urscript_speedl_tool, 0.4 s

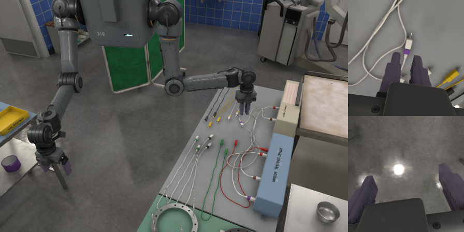R -523 896 725, 0 100 0, -98 0 19, 94. L 342 909 1096, 2 99 -13, -99 0 -12, 18. Base. Camera 996, -2 65 76, 100 3 0

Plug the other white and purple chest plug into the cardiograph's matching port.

speedl(in_tool([0.000, 0.000, 0.000, 0.00, 0.00, 0.00]), a=5) # right
rq_move(0) # right
speedl(in_tool([-0.003, 0.010, 0.000, -0.01, 0.00, 0.08]), a=5) # left
rq_move(205) # left
set_base([0.000, 0.000, 0.000])
